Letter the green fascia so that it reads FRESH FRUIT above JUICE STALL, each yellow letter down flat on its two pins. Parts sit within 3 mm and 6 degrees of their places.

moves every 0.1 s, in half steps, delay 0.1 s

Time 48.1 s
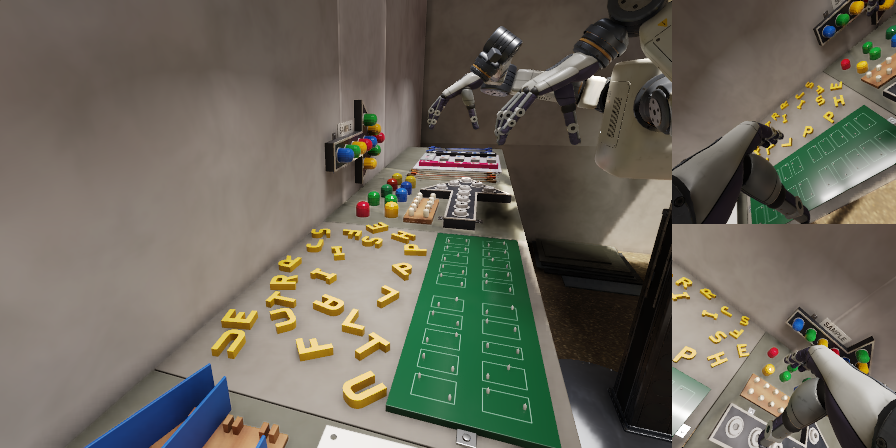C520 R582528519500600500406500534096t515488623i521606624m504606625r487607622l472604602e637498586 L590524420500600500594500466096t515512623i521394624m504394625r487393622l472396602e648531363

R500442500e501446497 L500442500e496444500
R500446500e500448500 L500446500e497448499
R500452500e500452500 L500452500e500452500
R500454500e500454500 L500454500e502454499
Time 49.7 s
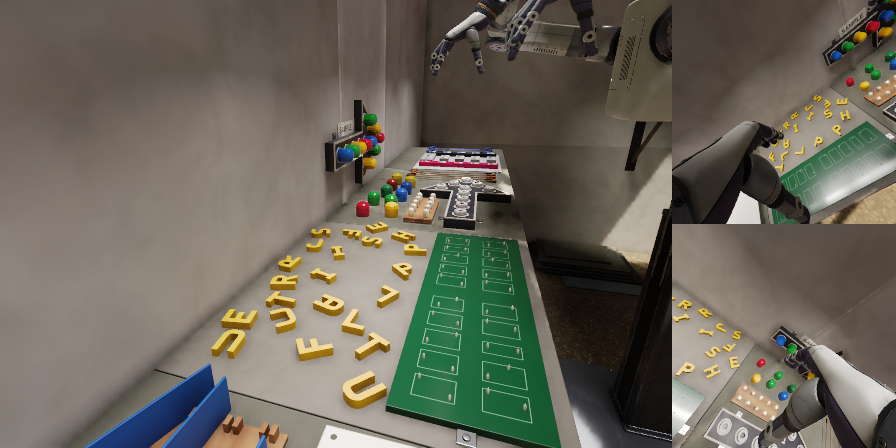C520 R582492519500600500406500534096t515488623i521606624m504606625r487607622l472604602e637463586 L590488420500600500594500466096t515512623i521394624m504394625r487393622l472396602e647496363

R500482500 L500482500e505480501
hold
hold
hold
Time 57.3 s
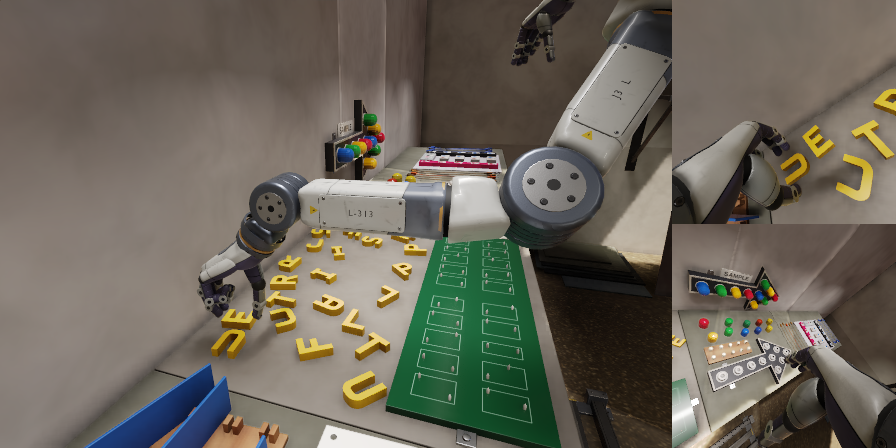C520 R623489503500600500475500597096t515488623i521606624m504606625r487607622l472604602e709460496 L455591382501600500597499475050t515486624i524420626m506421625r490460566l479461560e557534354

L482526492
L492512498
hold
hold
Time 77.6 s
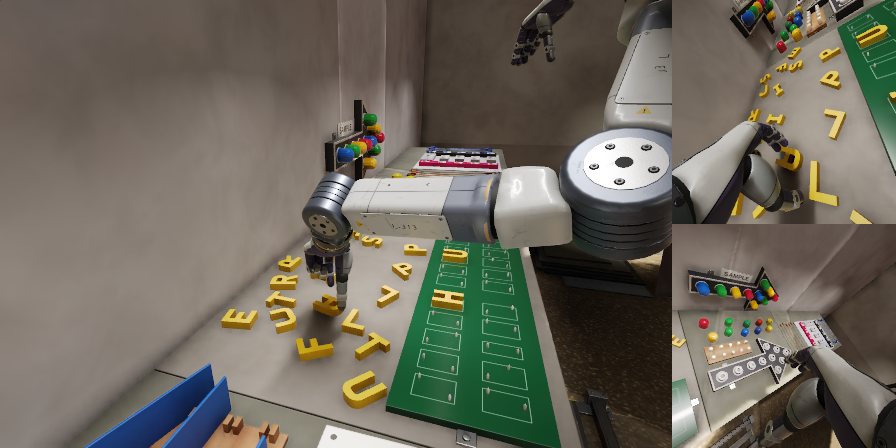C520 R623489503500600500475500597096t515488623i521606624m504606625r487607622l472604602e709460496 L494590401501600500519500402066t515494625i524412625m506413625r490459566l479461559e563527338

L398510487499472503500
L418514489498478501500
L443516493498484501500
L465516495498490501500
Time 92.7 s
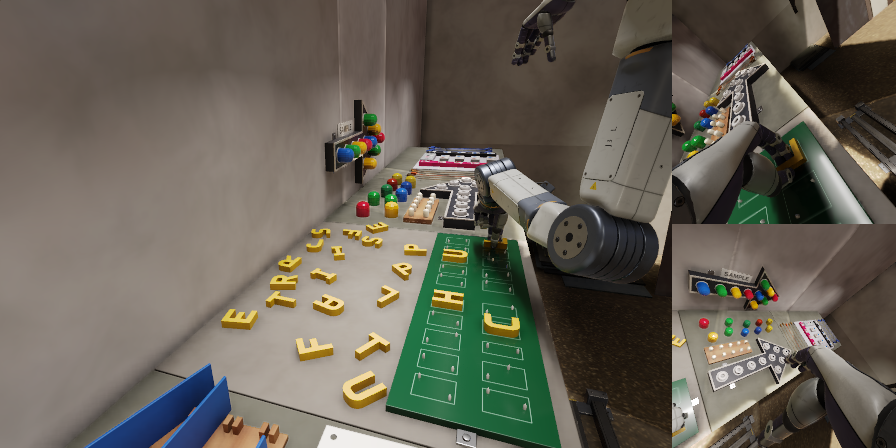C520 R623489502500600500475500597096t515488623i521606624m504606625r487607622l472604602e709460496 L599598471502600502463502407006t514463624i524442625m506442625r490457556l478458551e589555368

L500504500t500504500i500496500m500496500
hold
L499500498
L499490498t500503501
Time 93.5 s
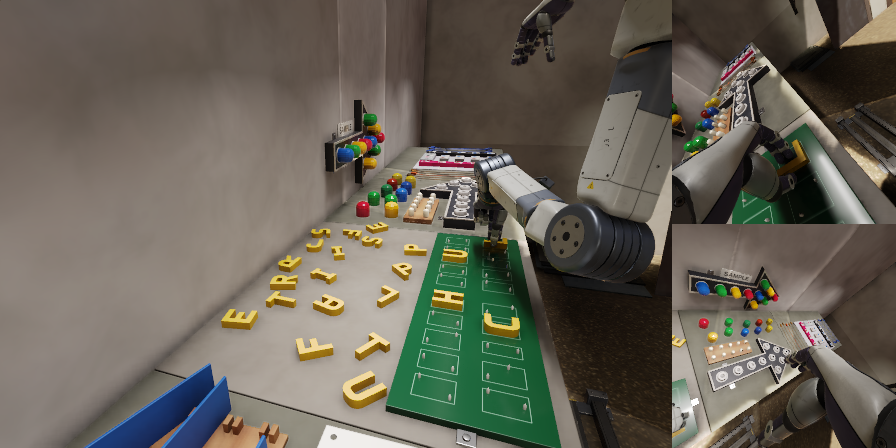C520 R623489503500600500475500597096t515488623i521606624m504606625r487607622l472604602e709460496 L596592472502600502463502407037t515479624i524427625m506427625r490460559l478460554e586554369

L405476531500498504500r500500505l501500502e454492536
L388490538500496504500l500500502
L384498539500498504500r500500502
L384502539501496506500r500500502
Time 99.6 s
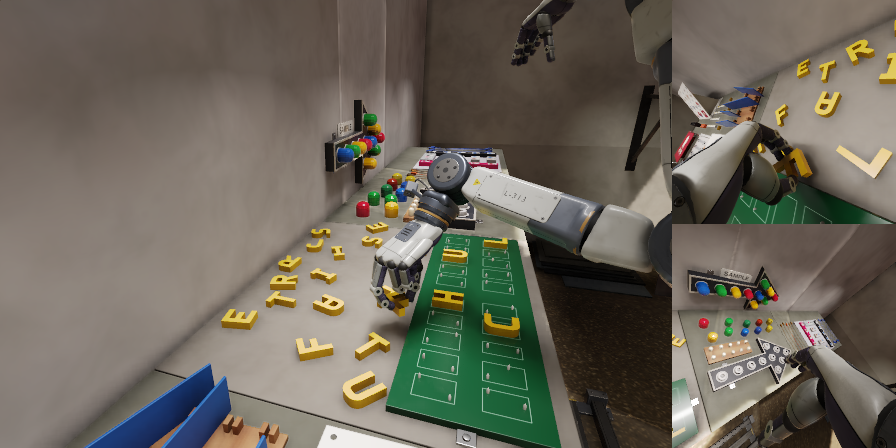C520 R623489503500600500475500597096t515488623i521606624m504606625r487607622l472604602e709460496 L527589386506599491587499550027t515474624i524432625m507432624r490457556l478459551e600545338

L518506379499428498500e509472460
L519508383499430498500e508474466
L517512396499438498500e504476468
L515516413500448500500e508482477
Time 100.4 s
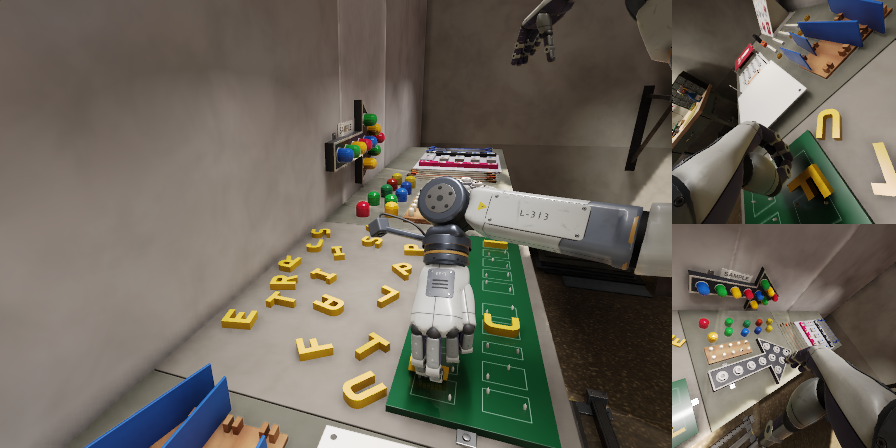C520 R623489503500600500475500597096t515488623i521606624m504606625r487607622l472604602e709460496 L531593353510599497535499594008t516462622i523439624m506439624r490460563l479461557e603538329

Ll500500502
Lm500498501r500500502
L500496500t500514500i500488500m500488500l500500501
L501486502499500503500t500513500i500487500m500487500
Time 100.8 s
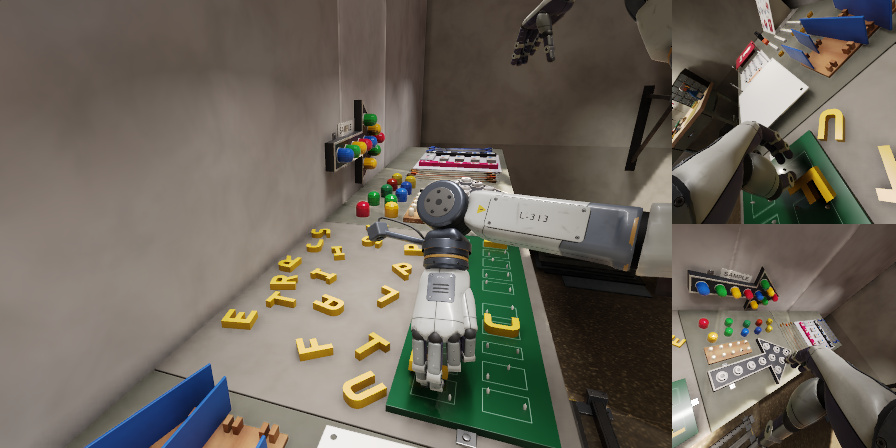C520 R623489503500600500475500597096t515488623i521606624m504606625r487607622l472604602e709460496 L531593353510599497536499593018t515470625i524436626m506436625r490460566l478461559e603538328

L503478510496498509500
L506472522493498520500t500505500
L509478536490498531500
L510488542486498540500
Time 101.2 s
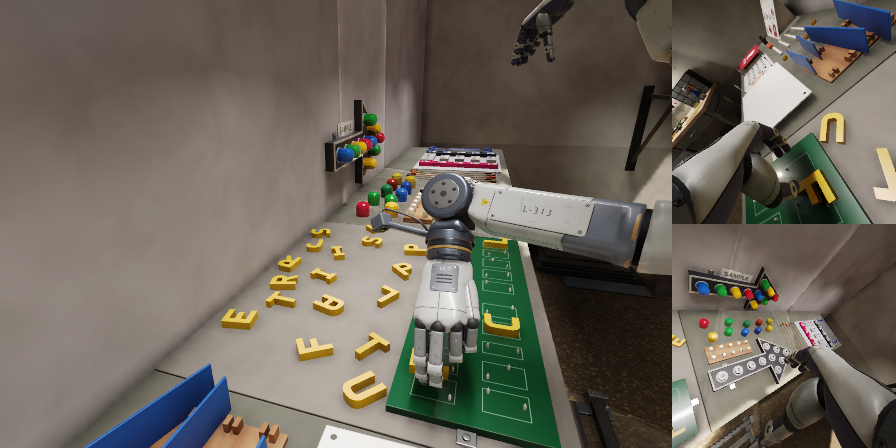C520 R623489503500600500475500597096t515488623i521606624m504606625r487607622l472604602e709460496 L532589356498600493534507594043t515482624i524424626m507424625r490460566l478461560e605539329

L509502541487498537500e518514515
L506510531491500528500
R500500500 L504510519496500516500
hold
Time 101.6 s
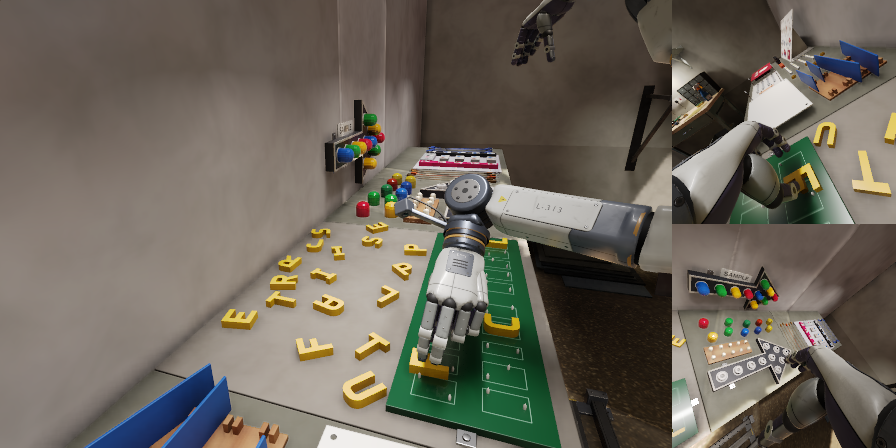C520 R623489503500600500475500597096t515488623i521606624m504606625r487607622l472604602e709460496 L533589362478597487531520593044t515482624i524424626m507424625r490460566l478461560e608541332

hold
L500500500500500500500
hold
L500504500
L498514501500504500500
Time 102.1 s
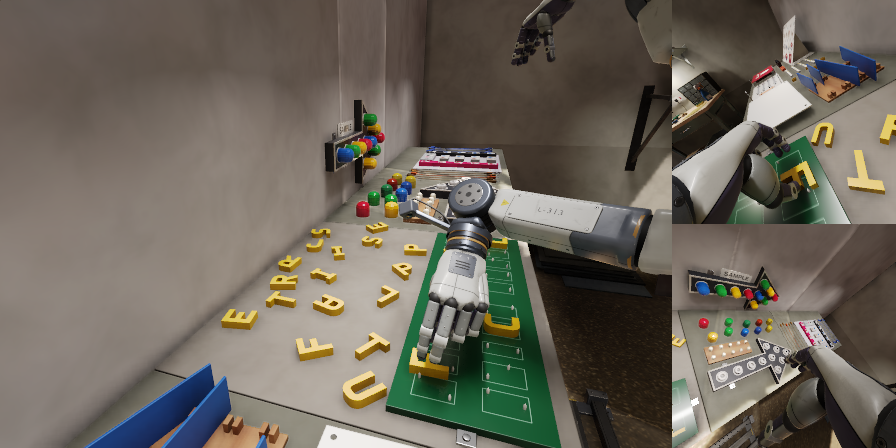C520 R623489503500600500475500597096t515488623i521606624m504606625r487607622l472604602e709460496 L533590362478597486531520593044t515482624i524424626m507424625r490460566l478461560e608541332

L498528501499510498500
L498534501499510498500
L501532502t500492500i500507500m500506500
L501524502500502500500t500488500i500513500m500512500
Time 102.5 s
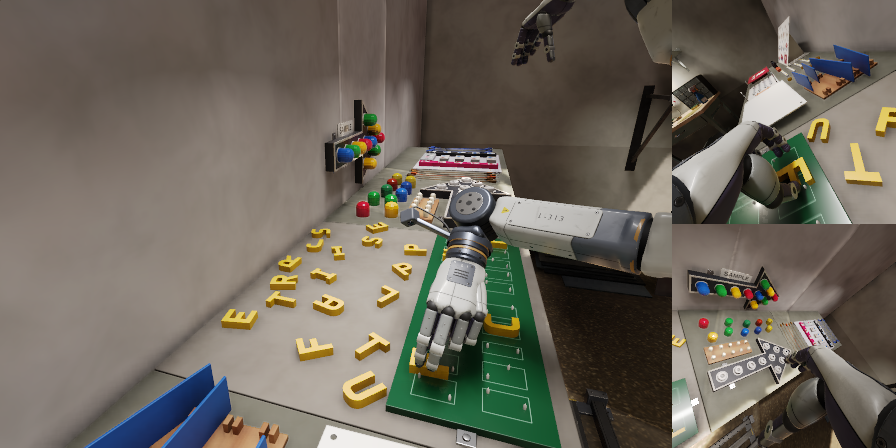C520 R623489503500600500475500597096t515488623i521606624m504606625r487607622l472604602e709460496 L532594362478597487535520591043t515482624i524424626m507424625r490460566l478461560e609541332

L501514502t500497500i500504500m500503500
L500506500t501491499i499504499m500504499r500500499l501500499
L500504500t502482495i499507497m499507497r500500497l501500497
Lt503474491i498513496m499512495
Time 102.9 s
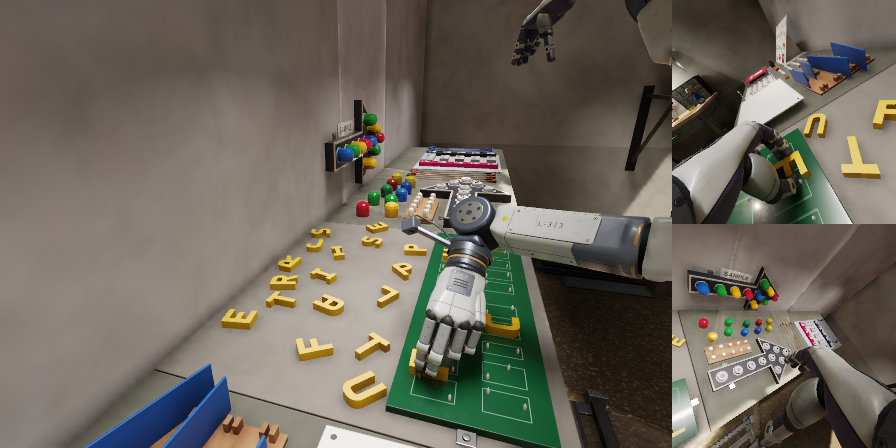C520 R623489503500600500475500597096t515488623i521606624m504606625r487607622l472604602e709460496 L532597363477597487536521591027t515474624i524431625m507431625r490460565l479461559e609542333

Lm499512496r500500497l501500497
Lt502476492i499512497m500513496r500500497l501499497
L499500498m500514495
L499492498r500500497l500500498
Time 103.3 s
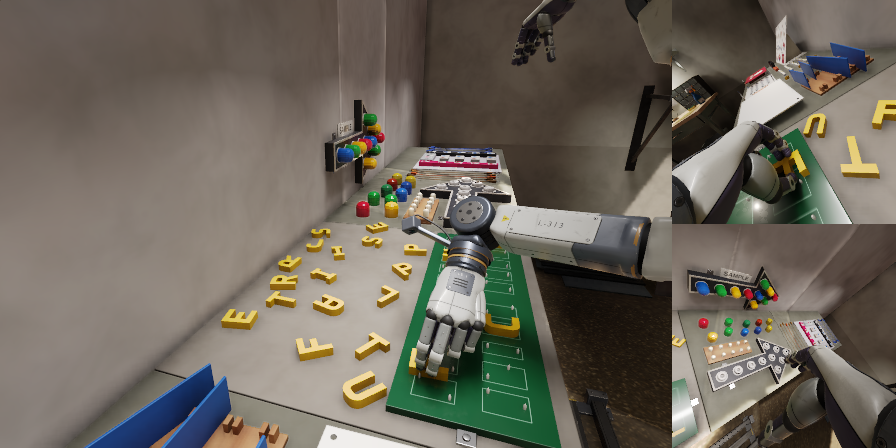C520 R623489503500600500475500597096t515488623i521606624m504606625r487607622l472604602e709460496 L533596363477597487536521591024t515471624i524434625m507431625r490460561l479460555e609542333

L499476498r500499497l500500498e494492490
L499458498e493486483
L496452481505500497500t501480493i499502500m499517493r500499497l500499498e500478475
L495462459514502492500t502488496i499503500m499506499r500499498e514470464
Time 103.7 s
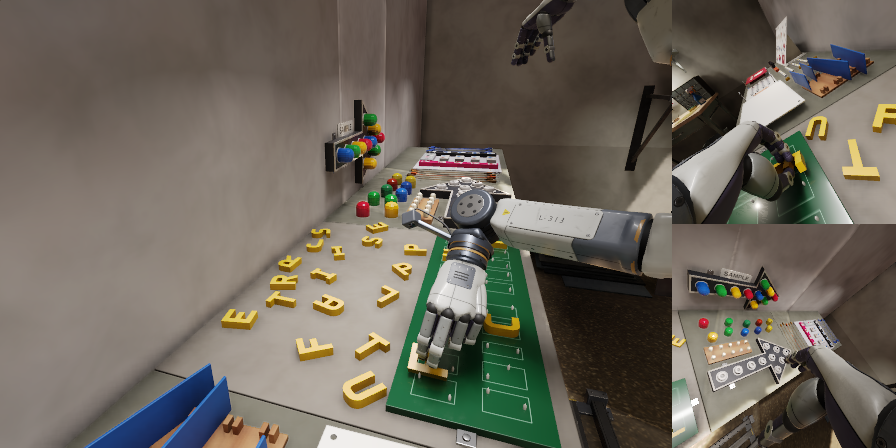C520 R623489503500600500475500597096t515488623i521606624m504606625r487607622l472604602e709460496 L532590362478597488536519591004t515459621i523442623m506439622r490459558l479460553e608539330

L496484445519502489500r500499498e526466460
L495508447517502490500t501492497i500503499m500504499r500499499l500499499
L497526463512502493500t501498499i501500500m500501499r500499499
L500532479507502496500t500505502i501496501m501498501l500499499
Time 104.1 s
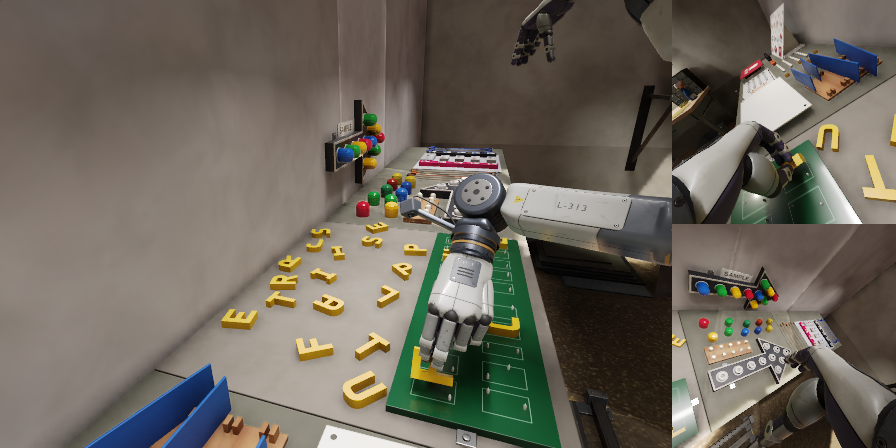C520 R623489502500600500475500597096t515488623i521606624m504606625r487607622l472604602e709460496 L532589354484599498538508592003t515459621i523442623m506439623r490458557l478459552e612534324

L500524493503500498500t500507502i500495501m500497501r499499500
L501514497t499505502i500498501m500499502r500500501l501500501
Lt498507502i500497501m500498501r500502507l501502506
Lt497506501m500499501
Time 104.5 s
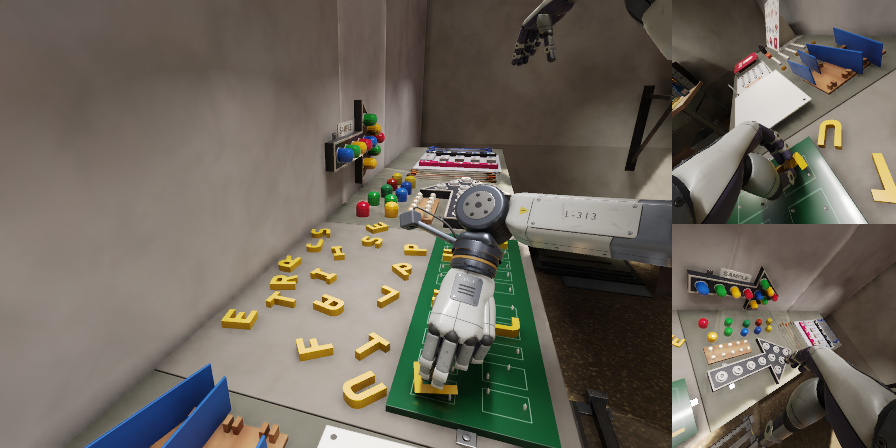C520 R623490503500600500475500597096t515488623i521606624m504606625r487607622l472604602e709460496 L532593353485599501539505592014t517467624i523438625m506437625r490458557l478459552e613534324

Lr500501505
Lr500500502
Lt497499500r500500502l500500502
Lr500500502
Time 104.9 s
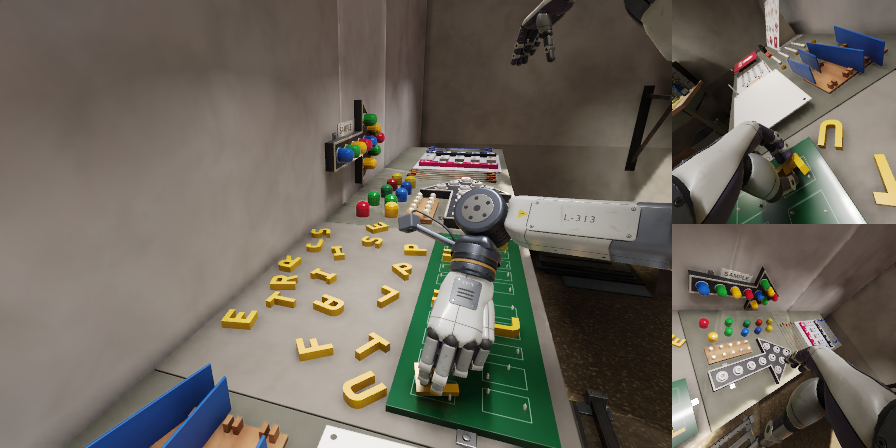C520 R623489503500600500475500597096t515488623i521606624m504606625r487607622l472604602e709460496 L532593352485599501538505592022t516473625i523436625m506436625r490460564l479460557e613534324

Lt498497500r500500502l500500502
hold
Lt498500499i500497500m500497500
Lt498500499
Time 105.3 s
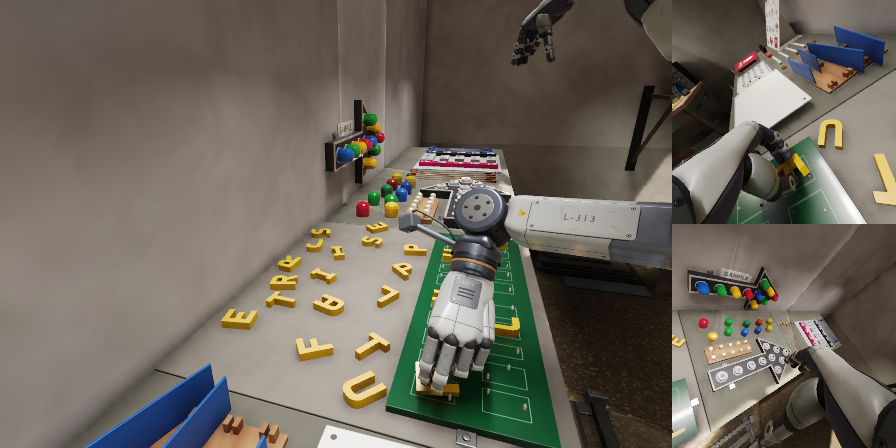C520 R623489503500600500475500597096t515488623i521606624m504606625r487607622l472604602e709460496 L532593352485599501538505592022t515473625i523436625m506436625r490460566l479461559e613534324

hold
hold
Lt499502499i500497500m500497500
L500500500
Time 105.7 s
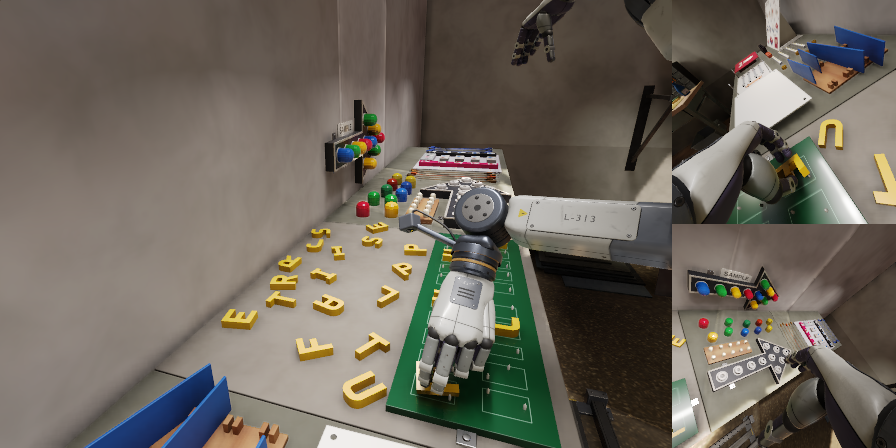C520 R623489503500600500475500597096t515488623i521606624m504606625r487607622l472604602e709460496 L532593352485599501538505592026t514474624i523433625m506433625r490460566l479461559e613534324

L501498502t499505499i500494500m500494500
L502488503t499509500i500492500m500492500
L500480504500504500500t501507501
L498474501501516497500t501504501
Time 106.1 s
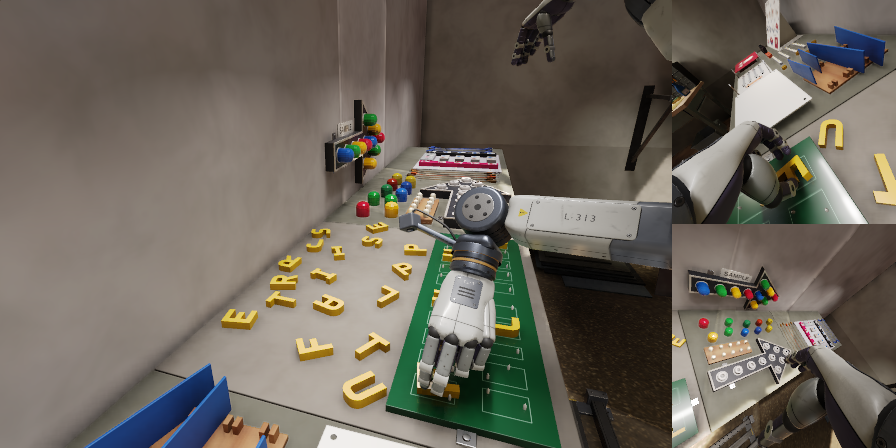C520 R623489503500600500475500597096t515488623i521606624m504606625r487607622l472604602e709460496 L532591353485599501539505592043t513482624i523425625m506425625r490460566l479461559e613534324

L497476499500534496500e499456462
L497482499499552494500t501499500e499434445
L497490502499566494500e498420439
L497498502499572494500e494414441
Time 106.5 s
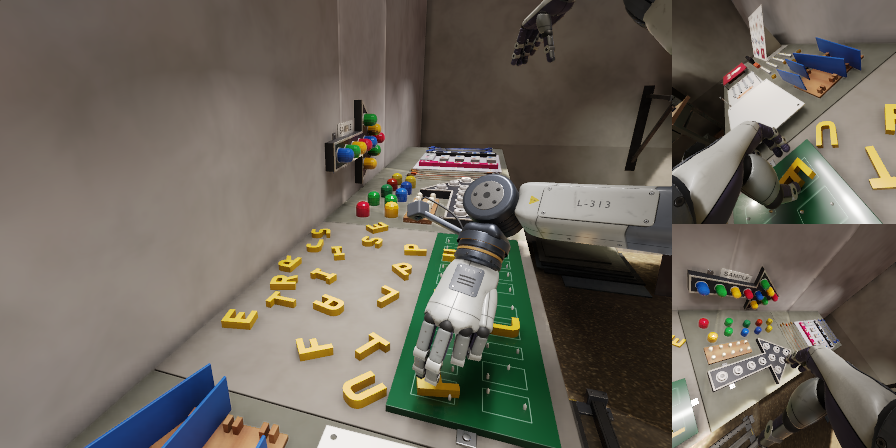C520 R623489503500600500475500597096t515488623i521606624m504606625r487607622l472604602e709460496 L531588353489599503560504580044t515483624i523424625m506423625r490460566l479461559e613523315

L497500502496572493500
L495500503496572493500e504434463
L495500503496572493500e529468486
R500500500 L497502502495574496500e546490499
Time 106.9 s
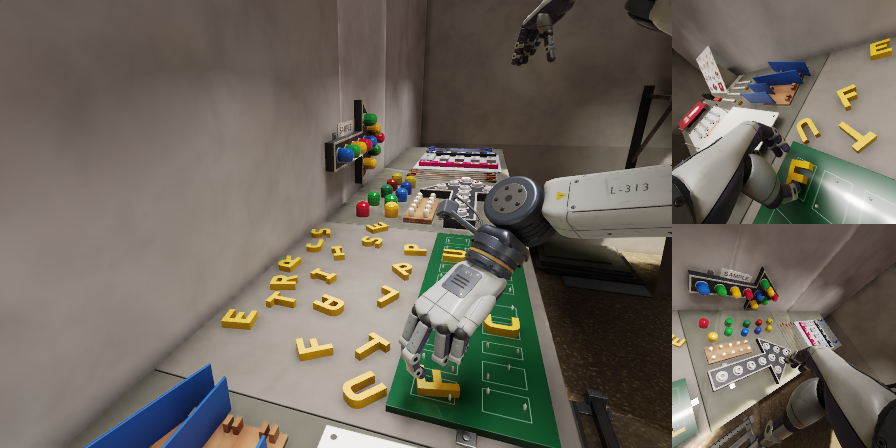C520 R623489503500600500475500597096t515488623i521606624m504606625r487607622l472604602e709460496 L531588353496600504590502543044t515483624i523424625m506423625r490460566l479461559e613511308

L497502502494572497500e541500504
L497502502495566499500e527500503
L498504504495556499500e515502503
L498506501496540500500e507500500
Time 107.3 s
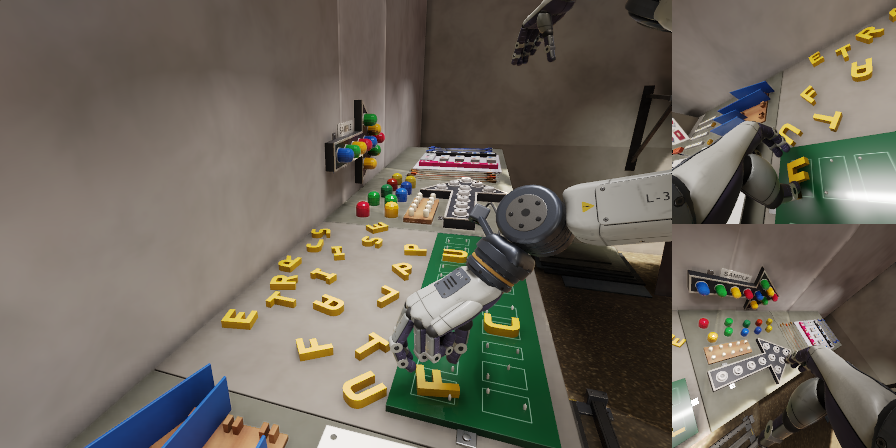C520 R623489503500600500475500597096t515488623i521606624m504606625r487607622l472604602e709460496 L530589354500600501600500495044t515483624i523424625m506423625r490460566l479461559e619511308

L498508501497526499500e500500500
L498506501500514500500e498500501
L500502500500506500500
hold
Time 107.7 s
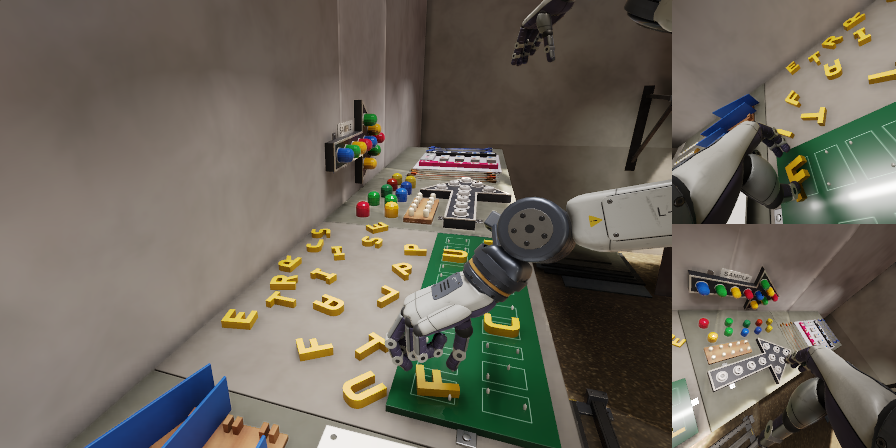C520 R623489503500600500475500597096t515488623i521606624m504606625r487607622l472604602e709460496 L530590354500600500598500482044t515483624i523424625m506423625r490460566l479461559e619511308

hold
hold
hold
L500516500511494499500
L501530502520488498500
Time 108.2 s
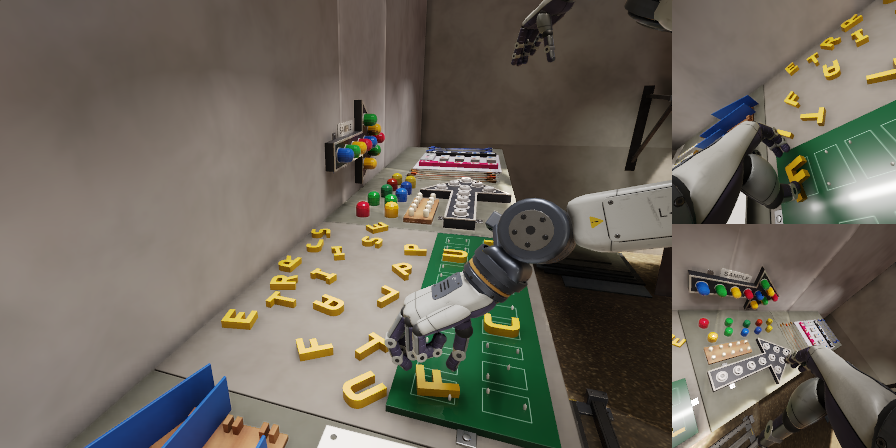C520 R623489503500600500475500597096t515488623i521606624m504606625r487607622l472604602e709460496 L530590354500600502599500483044t515483624i523424625m506423625r490460566l479461559e619511308

L503536501520488498500
L503532501513494499500t500494500i500505500m500506500
L500524500t500488500i500511500m500512500
L500516500i500511500m500512500
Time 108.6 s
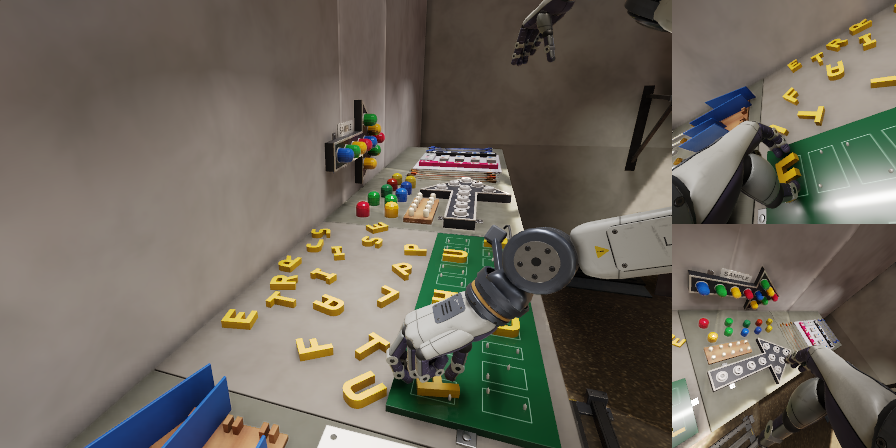C520 R623489503500600500475500597096t515488623i521606624m504606625r487607622l472604602e709460496 L530596354501599512599501489034t515478624i523428625m506429625r490460566l479461559e620514310

Lt500497499i500501500m500502499
Lt501488497i500503499m500503498r500500498l500500498
Lt502478493i499507497m500508496r500500497
Lt502476493i499511497m500511496l501500497
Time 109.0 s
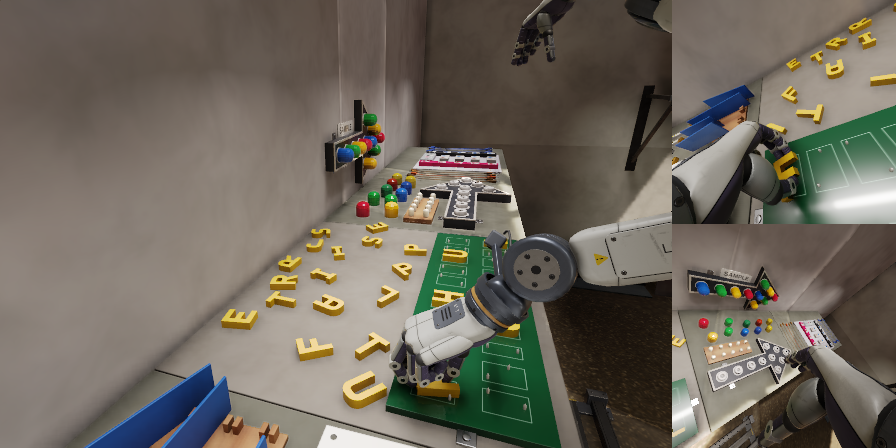C520 R623489503500600500475500597096t515488623i521606624m504606625r487607622l472604602e709460496 L531597355501599512599501488028t515474624i524431625m507431625r490460564l478461558e620514310

Lt502476493i499512497m499513496r500500497
L497498499r500500497l501499498
L497490499m499512496l500500498
L497484499496508500500t502476492r500500497l500500498
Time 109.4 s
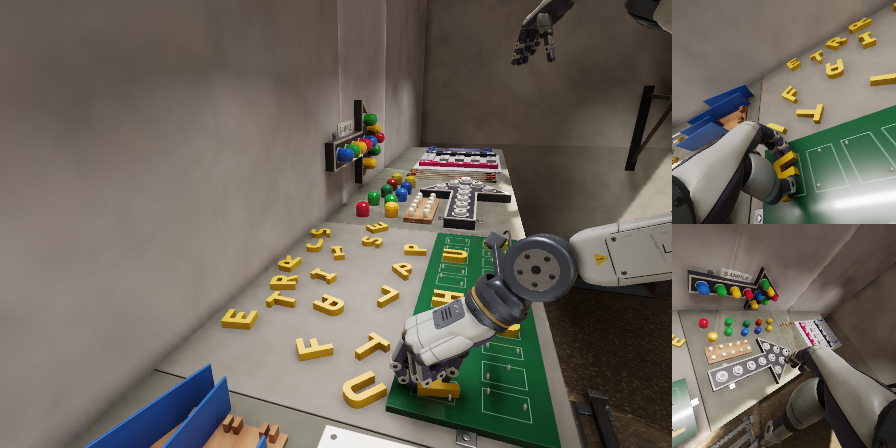C520 R623489503500600500475500597096t515488623i521606624m504606625r487607622l472604602e709460496 L530596355501599512599501488027t515474624i524432625m506432625r490460561l479460555e620514310

L497480502492522502500e485478486
L497484502488530502500r500499497l500499498e485484490
L495490503486532503500e491494496
L497494502488526502500e495498499
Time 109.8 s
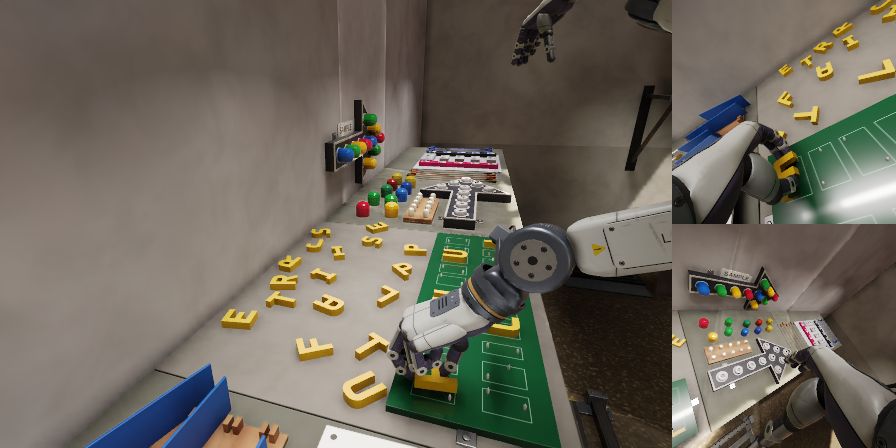C520 R623489503500600500475500597096t515488623i521606624m504606625r487607622l472604602e709460496 L530594355500600503595501470027t516474624i524431625m506431625r490459558l479459553e617511308

L498498501r499499498l500499498
hold
hold
L502504499500502500500r500498499
L502510499500504500500
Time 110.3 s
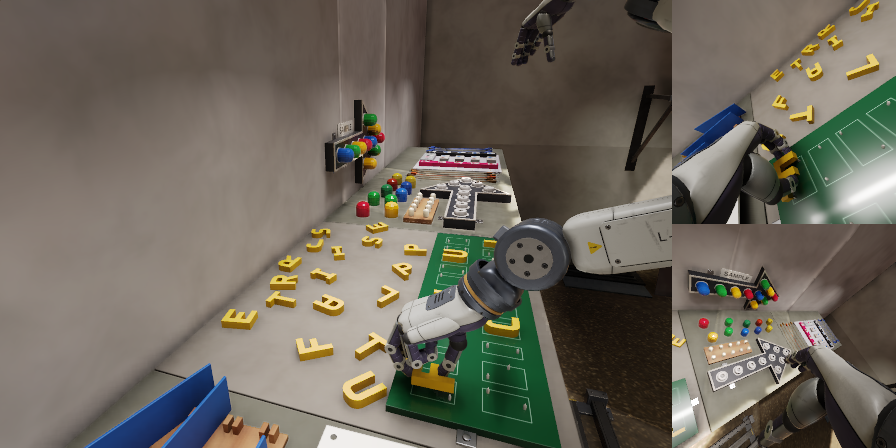C520 R623489503500600500475500597096t515488623i521606624m504606625r487607622l472604602e709460496 L529593355500600502594501466027t516474624i524431625m506431625r490458556l478458551e617511308

L502514499
L500512500
L500510500
L500510500
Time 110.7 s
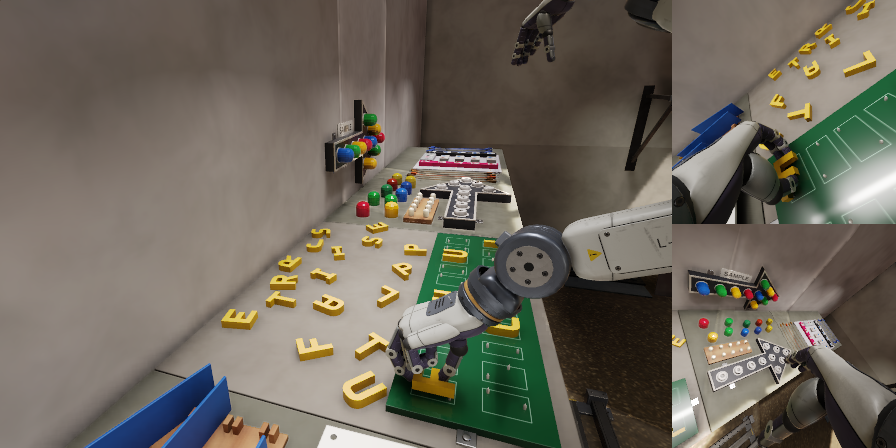C520 R623489503500600500475500597096t515488623i521606624m504606625r487607622l472604602e709460496 L530596354500600502594500465027t516474624i524431625m506431625r490457556l478458551e616511308

L500512500
L500514500
L500516500
L500514500
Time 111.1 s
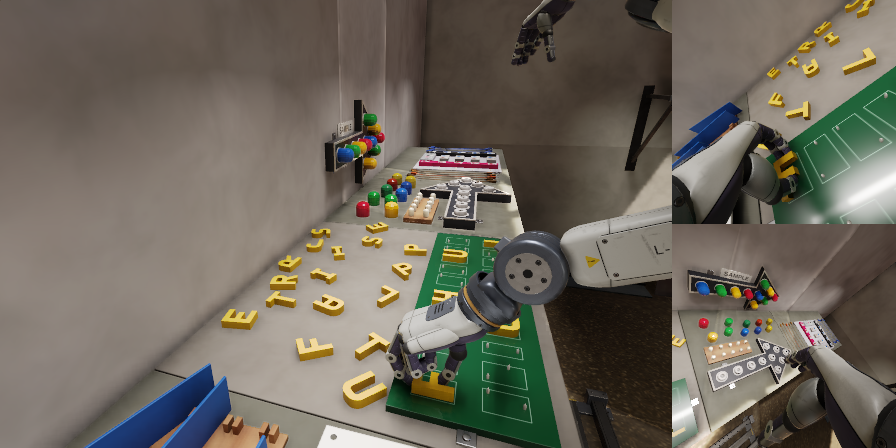C520 R623489503500600500475500597096t515488623i521606624m504606625r487607622l472604602e709460496 L530598355500600502594501465027t516474624i524432625m506432625r490457556l478458551e616512308

L500514500
hold
hold
hold
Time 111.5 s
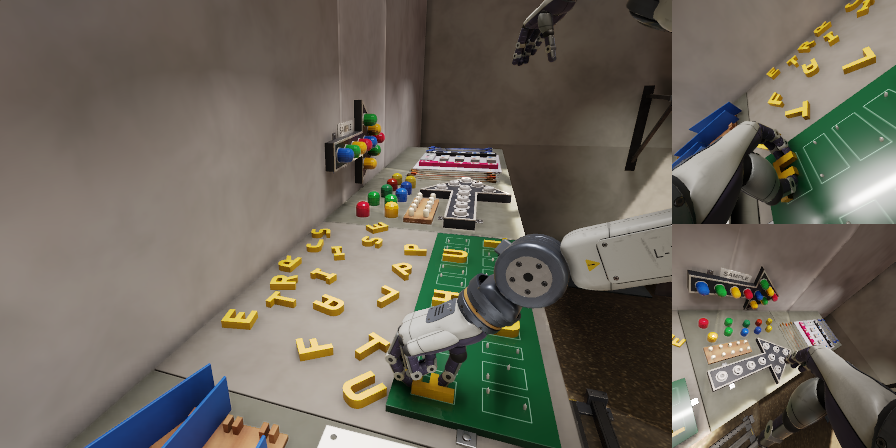C520 R623489503500600500475500597096t515488623i521606624m504606625r487607622l472604602e709460496 L530598355499600502593501465027t516474624i524432625m506432625r490457556l478458551e616513309

L499508498t501487497i499506499m500506498
L500506500t500499500i500500501m500500501
L500504500t500502500i500498500m500498500
Lt500504500i500496500m500496500
L500502500t500504500i500496500m500496500
L502498499i500497500m500497500
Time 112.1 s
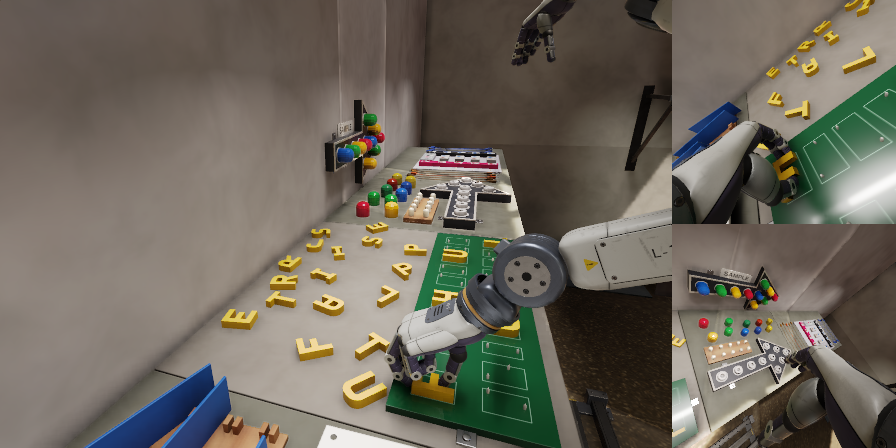C520 R623489503500600500475500597096t515488623i521606624m504606625r487607622l472604602e709460496 L530598355500600502594501465033t516477624i524429625m506429625r490457556l478458551e616513308

L502488499t500503500
L498474501t500502500r500501501l500501501
L488456507501500502500m500499500r500501502e501488495
L472444516502500503500t500494500i500506500m500505500r500503510l501502509e497498499
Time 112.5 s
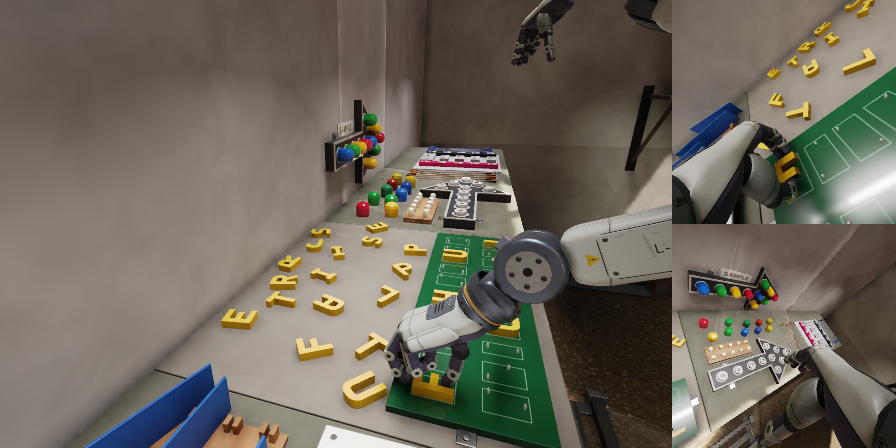C520 R623489503500600500475500597096t515488623i521606624m504606625r487607622l472604602e709460496 L529594355500600502594501465038t515480624i524427625m506427625r490458557l478459552e616511308

L441450534503500510500t500488500i500512500m500511500l501502508
L413466550503500514500i500512500m500511500
L396484560505500518500t500491500i500505500m500505500
L391494562505500518500t500498500i500503500m500504500e437582552
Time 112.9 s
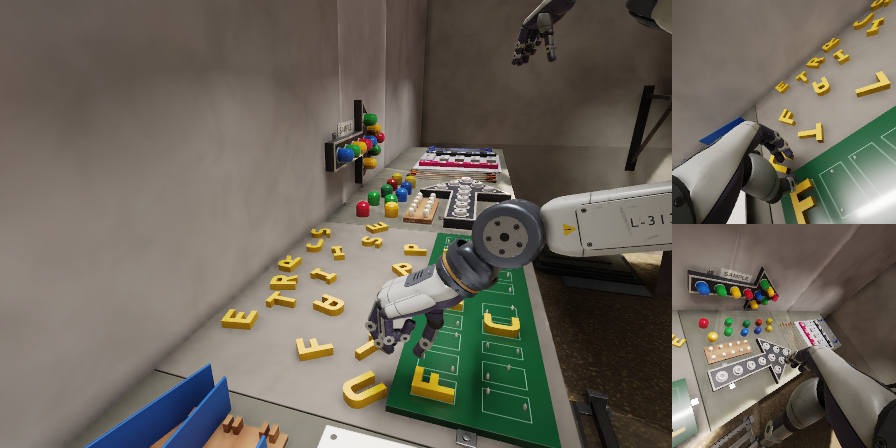C520 R623489503500600500475500597096t515488623i521606624m504606625r487607622l472604602e709460496 L515586363492600504593509465016t515469624i524438625m506437625r490460566l479461559e609517311

L389500563505500518500t500498500e439584562
L391502562505498518500i499503500m500502500
L392500561506498519500t501491497i499506498m500505498r500499498l500499498
L394500560506498519500t500497499i499502499m500502499r500499500l500499500
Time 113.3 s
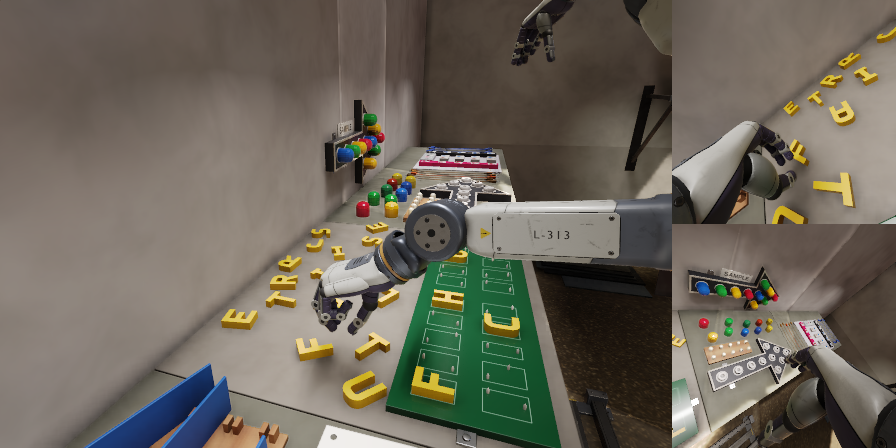C520 R623489503500600500475500597096t515488623i521606624m504606625r487607622l472604602e709460496 L496586374482598508592519466012t515467624i524440625m506439625r490460566l479461559e596531323

L392502561505500518500t500491497i499504498m500505498r500500498l500500498
L391502562504500519500t499502501i500498501m500499501r500500501l500500501
L393506563505500518500t500496499i500502499m500502499r500500499l500500499
L397512561505498518500t501492498i500504499m500504499r500500497l501500497
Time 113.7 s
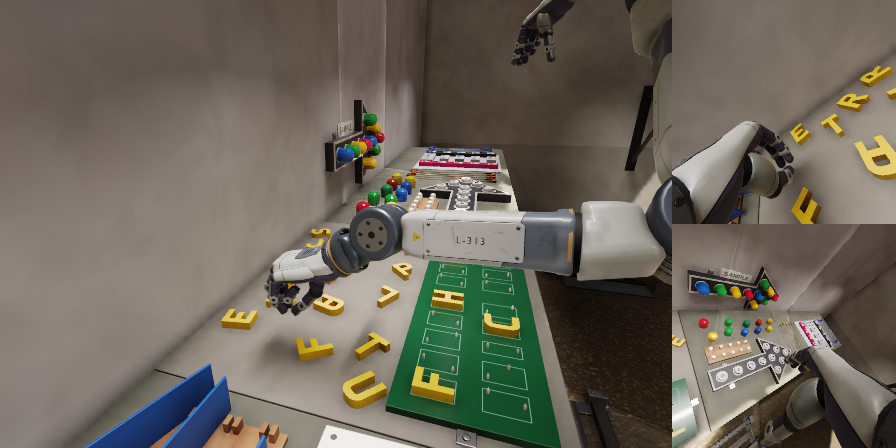C520 R623489503500600500475500597096t515488623i521606624m504606625r487607622l472604602e709460496 L472587388470595512589533467004t515462622i523443624m506442624r490459565l478461559e581537336

L409520554504498516500t500505502i501497501m500497501r500500501l501500501
L424528544503498514500l500500502
L451534528501500511500r500500502l500500502
L474534515r500500501l500500501
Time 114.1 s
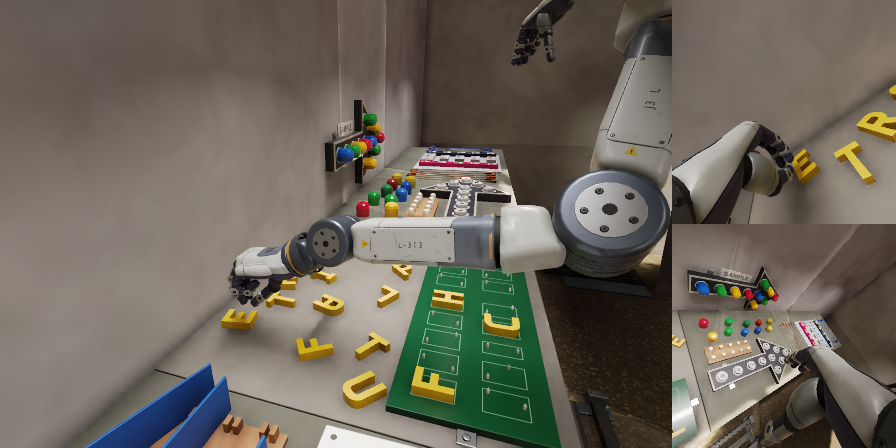C520 R623489503500600500475500597096t515488623i521606624m504606625r487607622l472604602e709460496 L457591397462591515586541469010t515465624i524440625m506440625r490460565l479461559e569540349

L493530504
L498526501r500500501
L502520499
L503516501
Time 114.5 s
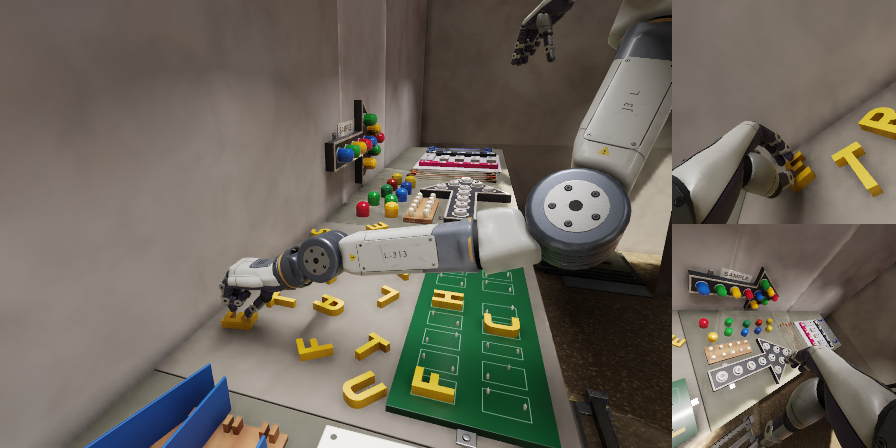C520 R623489503500600500475500597096t515488623i521606624m504606625r487607622l472604602e709460496 L456596398460591515585542469011t515466624i524440625m506440625r490460566l479461560e567540351

L508512498
L511510496
L522508490t500504501
L532508487t500506501
